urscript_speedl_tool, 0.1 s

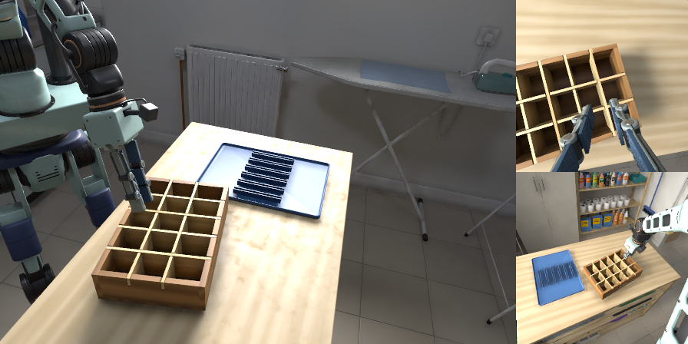R -198 493 576, 25 94 -22, -11 -20 -97, 28. Base. Camera 699, 4 59 81, 100 -7 0

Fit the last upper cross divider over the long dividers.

speedl(in_tool([-0.025, -0.015, -0.049, -0.21, 0.29, 0.01]), a=5)
rq_move(203)
set_base([0.000, 0.000, 0.00])
